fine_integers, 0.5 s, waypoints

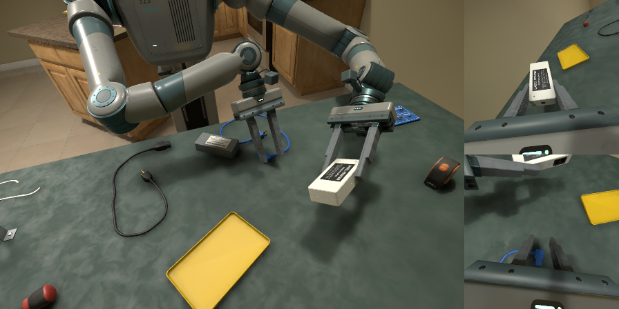R 553 223 49, 48 14 -87, 28 -96 0, 42. L 714 327 119, 72 -59 -35, -69 -60 -41, 58. Camera 1026 78 516, -73 6 -68, 17 98 -9
55268,22257,4949,-29377,-4183,-7875,4200,71445,32695,11889,20835,-13408,17077,5786

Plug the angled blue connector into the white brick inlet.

54042,21863,1996,-29324,-4125,-7846,4200,71433,32685,11978,20803,-13376,17123,4750
